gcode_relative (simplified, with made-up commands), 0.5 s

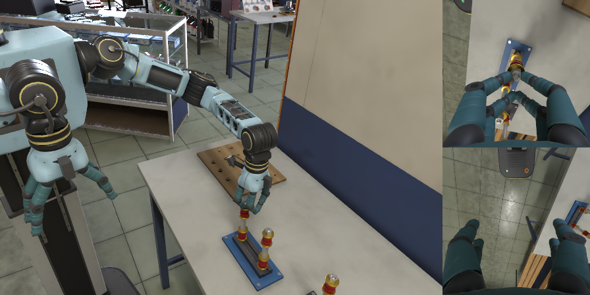R 412 -8 392, 0 0 -100, 0 100 0, 112, tips 19 -66 131, 19 66 131, -19 66 131, -19 -66 131. L 488 403 181, 1 0 -100, -9 100 0, 11, tips 19 13 130, 19 -14 130, -19 -6 130, -19 4 130. Base. Camera 883 -94 802, -60 57 -57, 67 74 3

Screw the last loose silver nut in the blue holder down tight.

T2 G91 G1 X-0.7 Y-2.0 Z-0.8 A0.1 B0.1 C-6.5 S0.0
T2 M100 (index) 0.0 0.9 0.0
